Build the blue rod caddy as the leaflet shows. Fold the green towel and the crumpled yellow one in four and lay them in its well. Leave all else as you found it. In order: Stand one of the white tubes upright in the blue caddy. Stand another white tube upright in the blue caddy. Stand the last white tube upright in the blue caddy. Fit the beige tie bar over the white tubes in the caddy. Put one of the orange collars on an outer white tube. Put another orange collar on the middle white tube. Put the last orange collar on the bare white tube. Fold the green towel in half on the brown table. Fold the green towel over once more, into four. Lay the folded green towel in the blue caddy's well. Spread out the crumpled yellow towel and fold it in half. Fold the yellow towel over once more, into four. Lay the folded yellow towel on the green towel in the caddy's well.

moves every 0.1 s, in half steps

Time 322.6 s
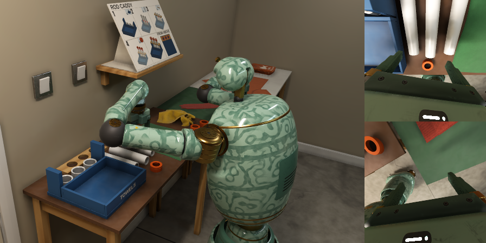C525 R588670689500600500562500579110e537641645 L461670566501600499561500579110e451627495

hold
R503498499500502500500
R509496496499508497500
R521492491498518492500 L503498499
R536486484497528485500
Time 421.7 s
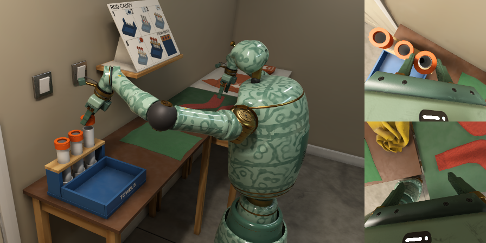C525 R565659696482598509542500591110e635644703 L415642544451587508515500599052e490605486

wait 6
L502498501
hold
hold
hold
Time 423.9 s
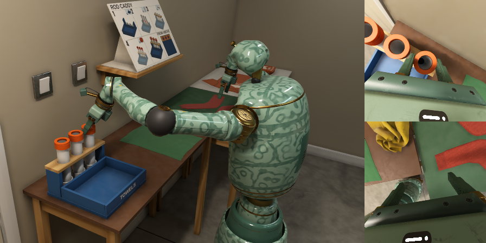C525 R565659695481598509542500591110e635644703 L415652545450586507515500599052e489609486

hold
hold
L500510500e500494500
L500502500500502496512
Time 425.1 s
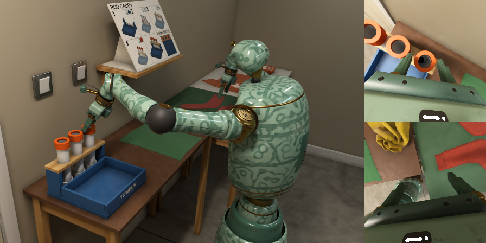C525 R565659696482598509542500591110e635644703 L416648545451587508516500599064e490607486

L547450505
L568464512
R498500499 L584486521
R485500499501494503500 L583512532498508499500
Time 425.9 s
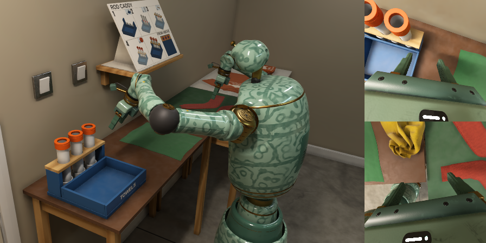C525 R552660694475596510524497597107e629639706 L441652559453587514538505592064e492606483

R402500487511458513488e412532511 L524570561492550498494e479520525
R396506482512456511500 L521570562490550497500
R402518478510458508488 L522564560489550496494
R411534471509458505500 L524558556489550496500
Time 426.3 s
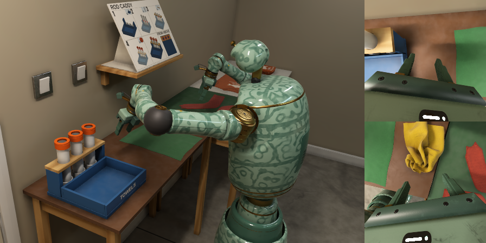C525 R531663690467594507493490599083e610646707 L446667573463590523569510571053e487610490

R418548466509458500488 L525552555489550496494
R424556460506458497500e432522488 L523546549487550495500
R426558460507460495487e436514488 L524544547487548495495
R425556461506460494500e433508486 L522542551488548493500
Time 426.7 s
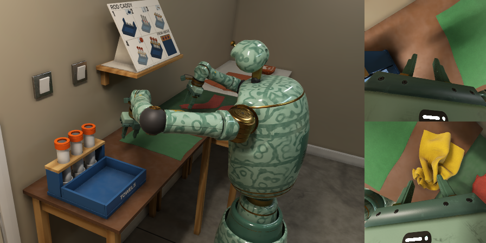C525 R514675682469595503464485592058e595650704 L451678584476594525591513540042e483615499

R424552460504458493488e427500483 L519540554488550493495
R419544460503456490500e419486481 L509534558486550492500
R416534461501456487488e408478472 L499526564484552491494
R413526464497458485500 L494520570485552490500
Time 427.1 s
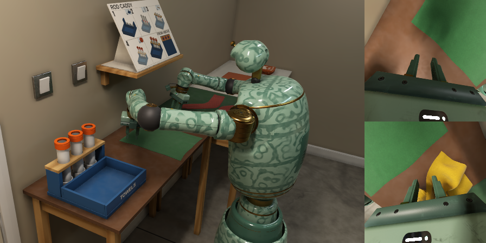C525 R496684674479598496435490575034e577648700 L452685597492597521600508501031e479619515

R411522463497456485494 L490518572485552490500
R413520464498456483500 L488518571487550491500
R416518465498458483500 L488516567487548491500
R432512470498466487500 L491512554488540493500
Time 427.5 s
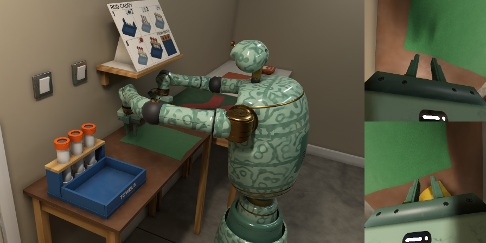C525 R478689667496599490414502552028e554642685 L450689612507599511594498465031e481625540

R454508479498478492500 L493508537493528496497
R476504489499488497500 L497502519496516500500
R492500493500494500500
L500498500
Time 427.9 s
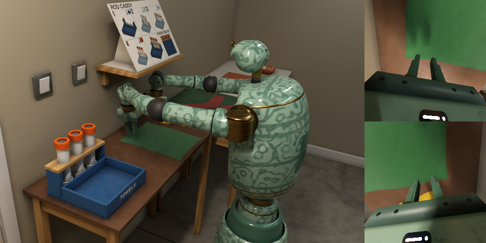C525 R473690665499599489410505544028e546639676 L449690616509599507589495455028e485628552

hold
L500498500500500500500
hold
R500498500
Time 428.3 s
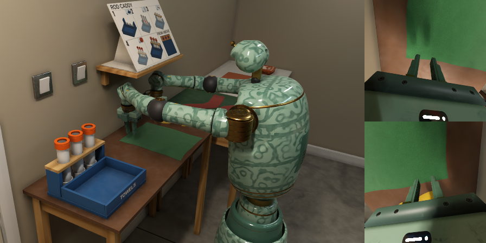C525 R473690665499599489410504544028e546639677 L449690616509599507589495455028e485628552

hold
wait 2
B501500500
B504500500
B508500500
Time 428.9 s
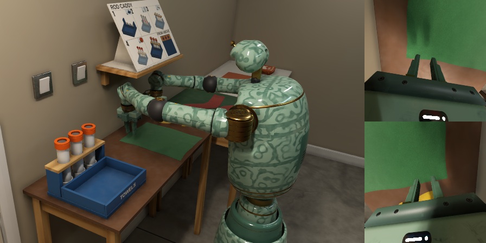C525 R473689665499599489411504544028e545639677 L448689616509599507589496455028e484628553

B512499500
B514499500
B515499500
B515499500
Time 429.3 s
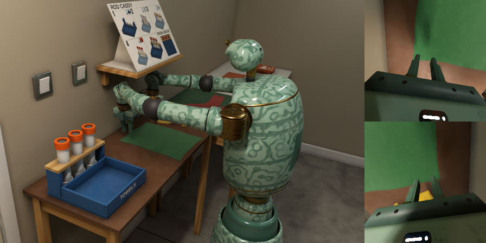C525 R467690668499599489411504544028e540639680 L443690619509599507589495455028e479628555

B514499500
B512500500
B509500500
hold
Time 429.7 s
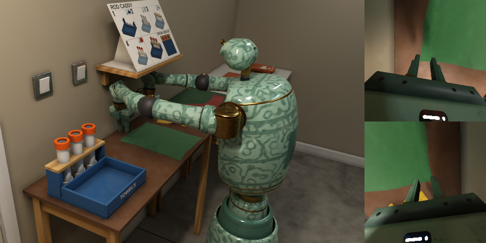C525 R463690671499599489411504544028e535639682 L438690622509599507589495455028e474628558

hold
hold
hold
hold
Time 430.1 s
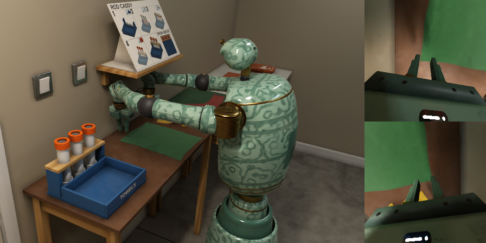C525 R463689671499599489411504544028e535639682 L438690622509599507589495455028e474628558

R497510501 L501510498500498500500
R496522500 L500520496500494500500
R491536500 L498534495500490500500
R490544501500498500500 L497542496500490500500
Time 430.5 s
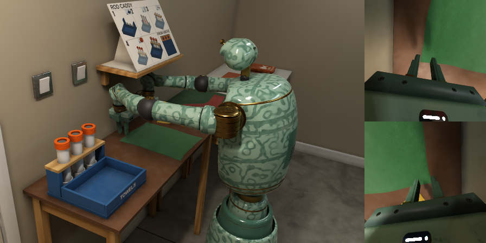C525 R461694671499599489411504544028e534641680 L438694621509599508591495459028e474630557

R493540501 L499540497500494500500
R496532498 L501530498
R500522500 L503520499500498500500
R500522500 L500514500
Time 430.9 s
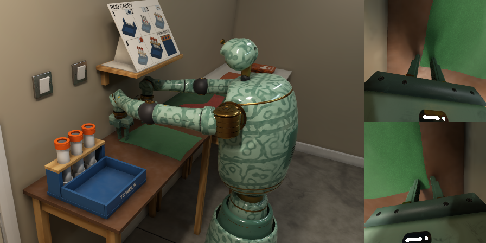C525 R460699671498599489410503544028e533643677 L439701621508599508592495462028e475634558

hold
hold
R503516499499500497494 L500508500500500500494
R505510498499500497486 L502508501500500500487
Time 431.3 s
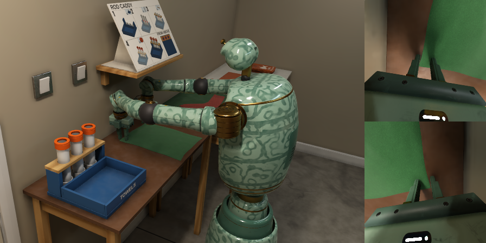C525 R460700671498599490410503544023e533643677 L439701621508599508592496462022e475634558

R506508497 L503508499
R505508498498500499492 L504508497500500500493
R505508498 L504508497
R505508498498500499495 L502508496500500500495
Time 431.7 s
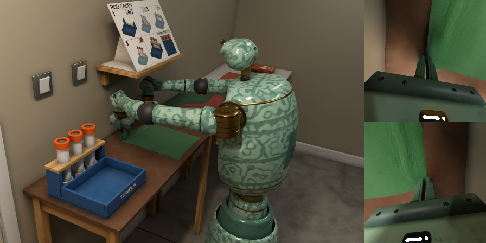C525 R461699670499599489410504544006e534643678 L439701620508599508593496462005e474634556

L505508496
R505508498 L505508496
R507508499 L505508496
R507508499 L505508496
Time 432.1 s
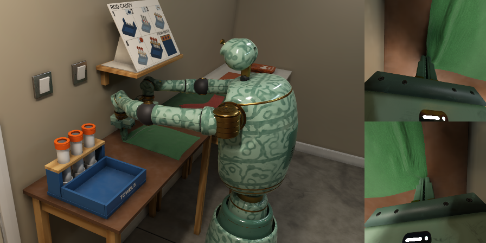C525 R462699670499599488410504543002e534644679 L440701620508599509593496462002e473634555

R507506499 L505508496
R508504498 L506504494
R511494497 L510496494
R516484495 L516486493
